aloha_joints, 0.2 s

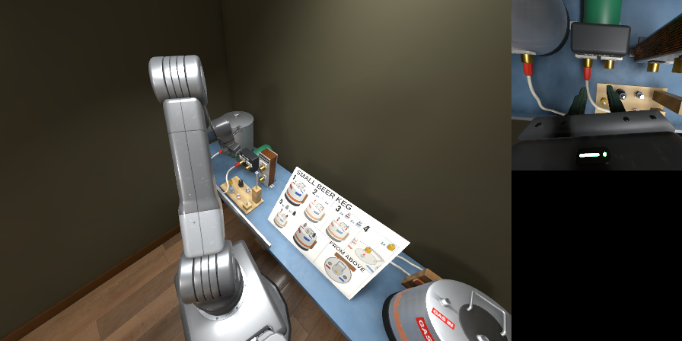R joints 18 48 84 -17 40 62, 569 -277 911, 10 -23 -97, -93 -37 -1, 36. Torso joints 485. Base. Camera -97 -40 1528, 61 -34 -72, -48 -88 0
[0.318, 0.833, 1.468, -0.295, 0.695, 1.088, 0.33, 0.485, 0.000, 0.000, 0.000]

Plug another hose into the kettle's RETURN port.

[0.364, 0.723, 1.513, -0.230, 0.729, 0.846, 0.33, 0.485, 0.000, 0.000, 0.000]
